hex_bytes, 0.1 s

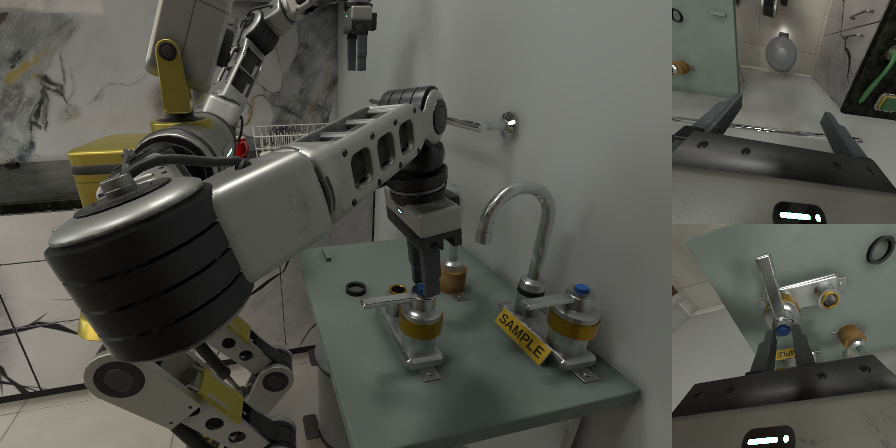R 115 254 411, 17 98 4, -22 0 98, 23. L 50 -9 984, 0 100 0, -15 0 99, 110. Base. Camera 379, 0 39 92, 100 1 0

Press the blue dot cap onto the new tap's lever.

80080080080080080082A800800800800800800000800800800
